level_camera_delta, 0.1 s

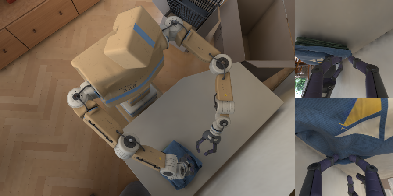R 227 1154 -45, 48 87 13, -27 0 96, 26, tips 0 -22 146, 0 21 147. L 289 1123 13, -28 71 -65, 92 0 -39, 22, tips 0 19 146, 0 -19 147. Base. Camera 1941, -1 96 28, 100 2 0

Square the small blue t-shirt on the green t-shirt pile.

R500501499500500500499i500500500 L500500500500500500499t500499499i500500500 B500500500
